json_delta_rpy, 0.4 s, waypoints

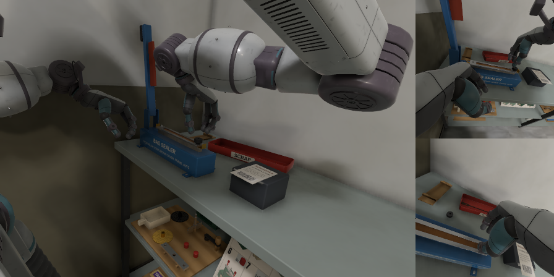R 482 116 142, 0 -1 -100, 98 -17 0, 34, tips 21 30 153, 34 85 155, 10 85 155. L 293 273 107, 6 -71 -70, -98 -19 10, 30, tips 21 -33 153, 30 -83 155, 6 -83 155. Base. Camera -27 -439 334, 68 68 -29, 72 -68 10

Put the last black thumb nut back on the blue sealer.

{"right": {"position": {"x": 38.9, "y": 48.3, "z": -0.9}, "rotation": {"roll": 0.4, "pitch": 0.3, "yaw": 25.6}, "grip": 0.28, "thumb": {"thumb_x": -0.3, "thumb_y": -0.3, "thumb_z": 0.1}, "index": {"index_x": 0.2, "index_y": 0.5, "index_z": 0.0}}, "left": {"position": {"x": -0.3, "y": 0.1, "z": -0.7}, "rotation": {"roll": 0.0, "pitch": 0.1, "yaw": 0.0}, "grip": 0.26, "thumb": {"thumb_x": 0.2, "thumb_y": 0.0, "thumb_z": 0.1}, "index": {"index_x": 0.0, "index_y": -0.2, "index_z": 0.1}, "middle": {"middle_x": -0.1, "middle_y": 0.0, "middle_z": 0.2}}}
